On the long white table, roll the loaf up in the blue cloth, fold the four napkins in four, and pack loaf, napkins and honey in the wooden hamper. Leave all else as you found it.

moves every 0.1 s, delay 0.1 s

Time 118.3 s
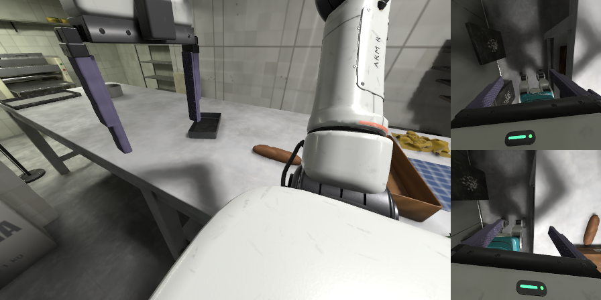C536 R477536314497600501563501578128e550486331 L417525263500600500546500589128e439483196 E438535

R507497539501529505500e518503497
R510497544501532505500e519504497
R514497548501534505500e520506497
R520498551500536505500e521507496
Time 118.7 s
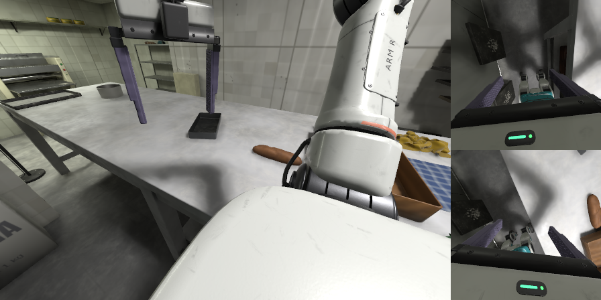C536 R479535331491600505590506544128e558487330 L417525263500600500546500589128e439483196 E438535

R525500553500538505500e523508496
R531503554500540505500e523509496
R537507554499541505500e524511496
R542510552498541505500e524513497
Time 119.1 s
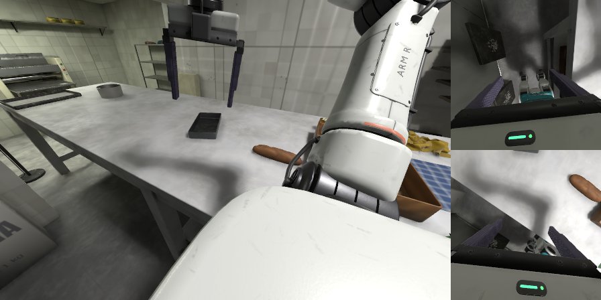C536 R490535354487599509598514488128e567491329 L417525263500600500546500589128e439483196 E438535

R546514550497541504500e522514497
R549518546497541504500
R551523541496541503500
R552526536496540502500e519516498
